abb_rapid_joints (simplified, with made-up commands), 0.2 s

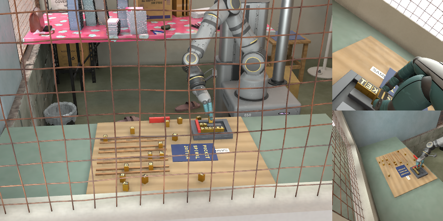R joints 112 24 61 117 41 40 -82, 379 -243 78, 18 25 -95, 98 -3 17, 5, tips 13 26 104, 13 50 105, 5 38 52. Torso joints 485. Base. Camera 1624 -495 743, -89 7 -45, 8 100 -1
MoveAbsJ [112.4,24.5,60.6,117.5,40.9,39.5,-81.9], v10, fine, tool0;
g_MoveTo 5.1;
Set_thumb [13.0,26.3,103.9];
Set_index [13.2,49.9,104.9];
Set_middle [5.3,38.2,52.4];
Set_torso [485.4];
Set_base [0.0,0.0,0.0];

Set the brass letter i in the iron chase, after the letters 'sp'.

MoveAbsJ [112.6,25.2,59.9,116.9,39.8,41.1,-82.5], v30, fine, tool0;
g_MoveTo 0.0;
Set_thumb [14.1,38.4,100.2];
Set_index [15.0,38.7,101.0];
Set_middle [5.3,38.2,52.3];
Set_base [-0.1,0.0,0.0];
